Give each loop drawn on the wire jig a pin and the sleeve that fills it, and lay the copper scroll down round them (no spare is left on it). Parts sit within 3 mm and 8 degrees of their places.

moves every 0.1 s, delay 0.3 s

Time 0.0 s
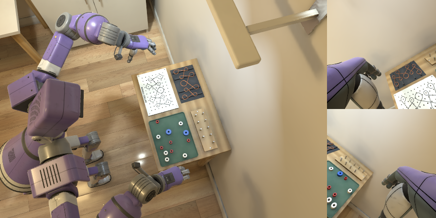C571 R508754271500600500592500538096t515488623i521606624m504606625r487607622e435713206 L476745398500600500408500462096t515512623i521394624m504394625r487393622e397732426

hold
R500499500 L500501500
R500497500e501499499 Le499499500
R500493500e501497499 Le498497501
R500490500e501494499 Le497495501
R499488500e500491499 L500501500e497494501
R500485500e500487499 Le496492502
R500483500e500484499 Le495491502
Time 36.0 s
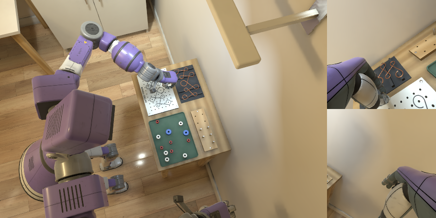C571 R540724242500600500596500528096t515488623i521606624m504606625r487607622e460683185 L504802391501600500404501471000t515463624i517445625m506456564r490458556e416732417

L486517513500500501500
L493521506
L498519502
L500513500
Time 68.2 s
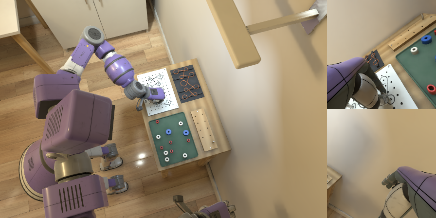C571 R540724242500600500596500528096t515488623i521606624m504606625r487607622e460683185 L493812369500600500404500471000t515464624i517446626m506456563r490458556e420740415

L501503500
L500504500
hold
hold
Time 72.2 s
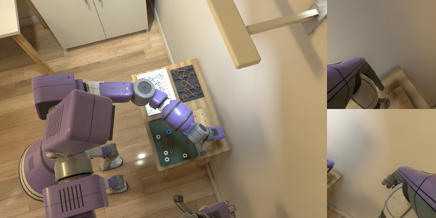C571 R540724241500600500596500528096t515488623i521606624m504606625r487607622e460683185 L564810318500600501404500471009t515471624i515436625m506457574r490460566e478746352

L500501501500500500500
hold
L500500500
Lt500498500i500502500
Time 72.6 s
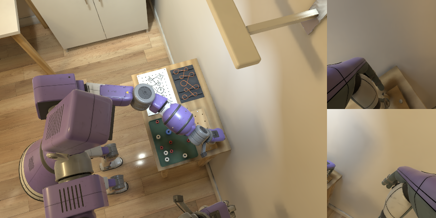C571 R540724242500600500596500528096t515488623i521606624m504606625r487607622e460683185 L564813318500600501404500471009t515471624i515436625m506457574r490460566e478747350

L500502500t500496500i500504500
L500504500i500505500
L500504500t500496500i501505500
Lt500497500i501505500
Lt500497500i501505500
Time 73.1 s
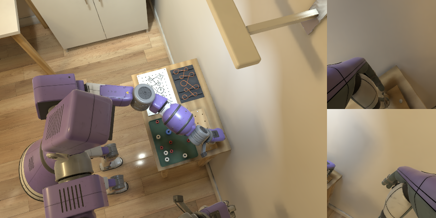C571 R540724242500600500596500528096t515488623i521606624m504606625r487607622e460683185 L564814318500600501404500471004t515468624i515439625m506457574r490460566e478748350

Lt499497500i500505500
Lt500498500
Lt500497499i500504498r500500499
Lt501492497i501508496m500500497r500500497
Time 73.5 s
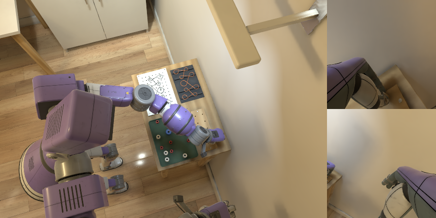C571 R540724242500600500596500528096t515488623i521606624m504606625r487607622e460683185 L564815318500600501404500471000t515465624i516444626m506457574r490460566e478748349

L500499500t501489496i502511495
L500494500i502510496m500500497r500500497
L500487501m500500497r500500497
L498478503m500500497
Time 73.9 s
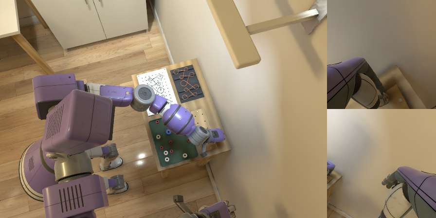C571 R540724242500600500596500528096t515488623i521606624m504606625r487607622e460683185 L564814318500600501404500471000t515464624i516445625m506457571r490460563e478748350

L493472507m500500497r500500497
L482476518e494489540
L471486529m500500497r500499497e487493552
L464495536e480498555
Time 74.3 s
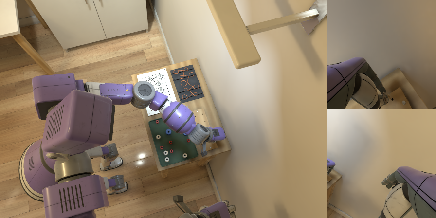C571 R540724242500600500596500528096t515488623i521606624m504606625r487607622e460683185 L562805320501600501404501471000t515463624i517445625m506457568r490460560e478745355

L463499537e476501551
L462500537m500500497r500499498e473500548
L462501537e470499545
L462501537e468498542
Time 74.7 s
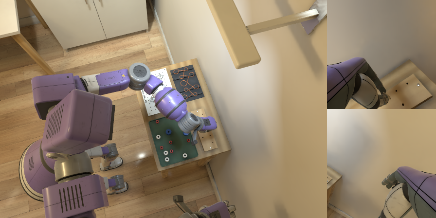C571 R540724242500600500596500528096t515488623i521606624m504606625r487607622e460683185 L549802333501600501404501471000t515463624i517445625m507456566r490459558e470743377

L462502537t502490497m500499499r500499499e465497539
L462502537e463496536
L463500537e461494534
L463501537e459493531
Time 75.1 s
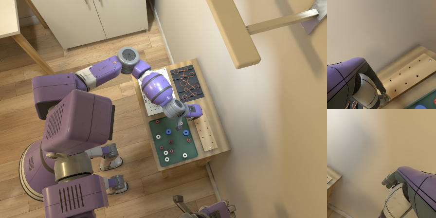C571 R540724242500600500596500528096t515488623i521606624m504606625r487607622e460683185 L533802348501600501404501471000t515463624i517445625m507456563r490458556e457743395

L464501536e458492528
L466502534e460491523
L471504528
L480509519
